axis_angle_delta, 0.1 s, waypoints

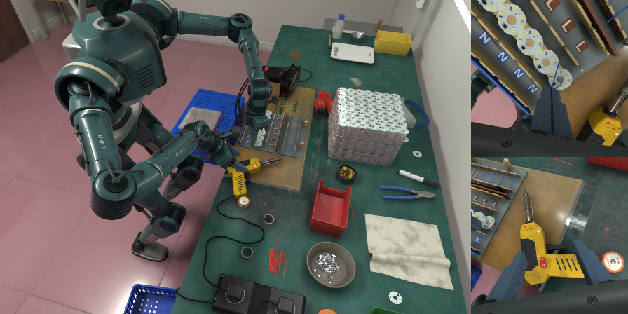R 438 -138 101, 55 31 -78, 48 -87 -1, 62. L 456 40 51, -4 -1 -100, 56 -83 -1, 0. Base. Camera 550 -822 868, -12 67 -73, 98 19 1

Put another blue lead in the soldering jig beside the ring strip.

right position: 0.0 0.1 0.0; rotation: -0.03 -0.98 -0.20 0.1
left position: -1.6 1.6 -0.3; rotation: -0.02 0.04 -1.00 22.5; gripper: 0.3
base: 0.0 0.0 0.0
